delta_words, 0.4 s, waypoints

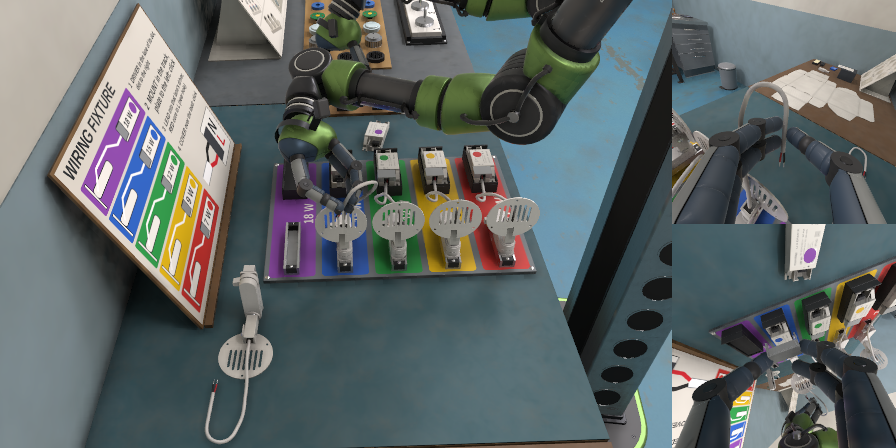R -7 627 1032, 5 76 -64, 97 -20 -16, 22, tips 0 -20 145, 12 24 147, -12 15 145. L -9 573 652, 45 36 -82, -85 -10 -51, 3, tips 0 11 146, 12 -10 147, -12 -9 147. Base. Camera 764, -2 69 73, 100 3 0

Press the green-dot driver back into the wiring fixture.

R right 0 close 15t500507498i500488497m500500500 L right 0 close 3t500490497i500508498m500508498 B500500500
